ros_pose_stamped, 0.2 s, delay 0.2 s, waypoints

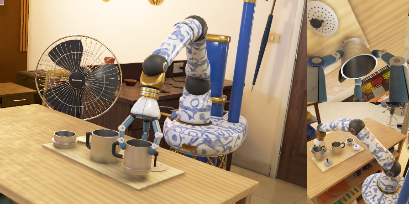R 695 4 101, 34 2 -94, 93 16 34, 77, tips 0 -47 146, 41 23 146, -41 23 146. Base. Camera 1831 441 512, -92 -33 -22, -35 93 10
pose: {position: {x: 0.6945, y: 0.0043, z: 0.1010}, orientation: {x: 0.638, y: 0.750, z: 0.122, w: 0.125}}
gripper: {position: 0.0775}
thumb: {thumb_x: 0.0000, thumb_y: -0.0469, thumb_z: 0.1462}
index: {index_x: 0.0405, index_y: 0.0225, index_z: 0.1460}
middle: {middle_x: -0.0408, middle_y: 0.0232, middle_z: 0.1462}
base: {forward: 0.0000, left: 0.0000, turn_left: 0.000}

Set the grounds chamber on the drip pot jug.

pose: {position: {x: 0.6678, y: -0.0380, z: 0.1810}, orientation: {x: 0.660, y: 0.730, z: 0.118, w: 0.128}}
gripper: {position: 0.0627}
thumb: {thumb_x: 0.0000, thumb_y: -0.0227, thumb_z: 0.1409}
index: {index_x: 0.0088, index_y: 0.0049, index_z: 0.1352}
middle: {middle_x: -0.0086, middle_y: 0.0051, middle_z: 0.1355}
base: {forward: 0.0003, left: 0.0000, turn_left: 0.000}
